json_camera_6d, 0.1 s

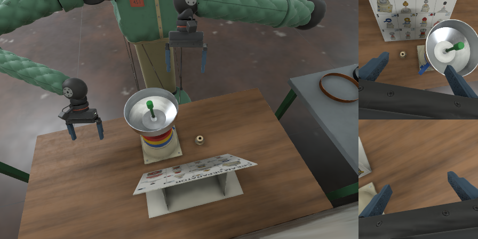R -393 74 820, 4 91 41, -100 2 4, 110. L 23 -180 678, -1 91 42, -100 -4 8, 110. Camera 895, -4 -54 -84
{"right": {"position": [-0.393, 0.074, 0.820], "rotation": [-0.024, 0.410, -0.912, -0.999, 0.024, 0.037], "gripper": 0.110}, "left": {"position": [0.023, -0.180, 0.678], "rotation": [-0.087, 0.420, -0.903, -0.996, -0.043, 0.076], "gripper": 0.110}}

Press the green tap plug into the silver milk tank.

{"done": true}
